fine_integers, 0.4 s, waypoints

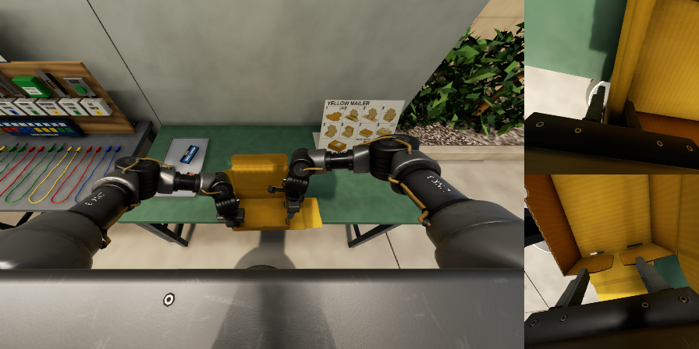R 432 -118 89, 0 1 -100, 100 3 0, 76. L 385 128 20, 0 0 -100, -2 -100 0, 22. Base. Head 0 56. Camera 120 0 810, 56 0 -83, 0 -100 0
43158,-11820,8937,-21795,-22551,-29,7551,38490,12764,1966,-31396,257,-3,2222,0,0,0,-14,9778

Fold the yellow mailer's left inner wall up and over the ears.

43235,-11820,8748,-21773,-22513,39,7589,38992,12781,5664,-31567,211,-275,2203,2,1,3,-8,9777
